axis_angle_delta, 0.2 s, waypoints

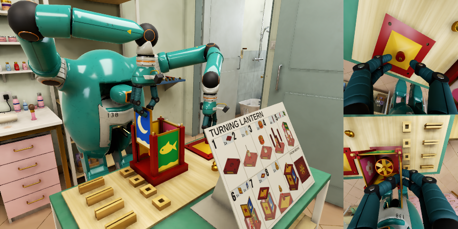R 425 -54 255, -1 -6 -100, 2 -100 6, 0, tips 0 -8 145, 12 7 146, -12 6 147. L 414 281 92, 0 0 -100, 37 -93 0, 38, tips 0 28 145, 12 -27 147, -12 -27 146. Base. Camera 1000 -416 459, -74 61 -30, 64 77 -1

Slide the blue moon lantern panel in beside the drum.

right position: 0.0 0.0 -3.6; rotation: 0.97 0.15 -0.20 0.1; thumb: 0.0 2.0 -1.1; index: 0.0 -1.4 -0.7; middle: 0.0 -1.7 -0.8
left position: 0.0 0.0 0.0; rotation: -0.23 0.97 0.08 0.4; gripper: 3.8; thumb: 0.0 0.0 0.0; index: 0.0 0.0 0.0; middle: 0.0 0.0 0.0
base: 0.0 0.0 0.0
